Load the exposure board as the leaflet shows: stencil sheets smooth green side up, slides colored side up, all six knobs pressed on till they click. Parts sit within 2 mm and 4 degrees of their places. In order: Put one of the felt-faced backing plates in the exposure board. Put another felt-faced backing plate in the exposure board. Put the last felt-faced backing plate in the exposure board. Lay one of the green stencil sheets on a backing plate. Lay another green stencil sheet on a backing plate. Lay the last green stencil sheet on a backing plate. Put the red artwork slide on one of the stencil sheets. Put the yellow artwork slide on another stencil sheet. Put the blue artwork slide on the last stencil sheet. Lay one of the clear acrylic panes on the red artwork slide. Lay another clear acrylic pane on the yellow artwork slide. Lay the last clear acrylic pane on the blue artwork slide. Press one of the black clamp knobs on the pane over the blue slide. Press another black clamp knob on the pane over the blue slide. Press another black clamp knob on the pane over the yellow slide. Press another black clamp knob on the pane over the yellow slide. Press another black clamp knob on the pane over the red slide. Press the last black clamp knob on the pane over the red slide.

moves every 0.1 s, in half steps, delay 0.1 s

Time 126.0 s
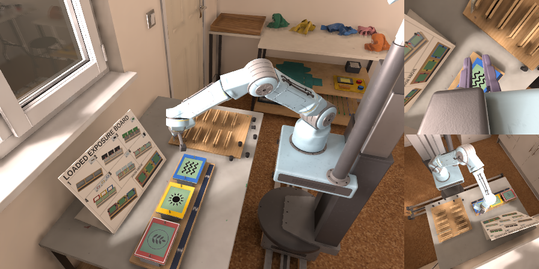C541 R470688482494589545593488536018e543602450

R493502621462554506500
R490500622462556506500
R489502624462556506500
R491506616465552508500
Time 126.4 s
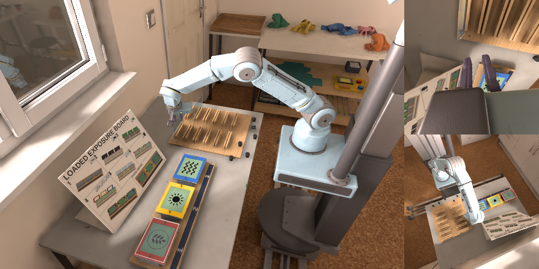C541 R468688505502597522600497502018e538603469

R492510599470546508500
R492518572477534507500
R494532548487522505500
R498532523494510504500
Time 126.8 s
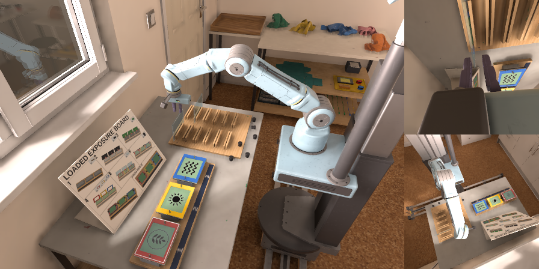C541 R466692525501600501595499470018e534610492

R498524508
R499512502
R500506500
hold
